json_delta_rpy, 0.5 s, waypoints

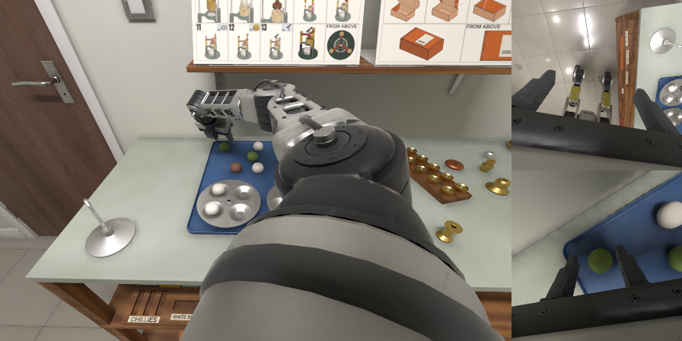R 441 -701 61, 1 -53 -85, -100 -2 0, 52. L 462 48 434, 0 0 -100, 0 -100 0, 110. Base. Head -69 40. Camera 71 -79 497, 28 -72 -64, -93 -36 0

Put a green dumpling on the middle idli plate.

{"right": {"position": {"x": -0.7, "y": -0.4, "z": -30.3}, "rotation": {"roll": 0.0, "pitch": 0.1, "yaw": 0.7}, "grip": 0.41}, "left": {"position": {"x": 0.0, "y": -0.1, "z": -0.1}}}
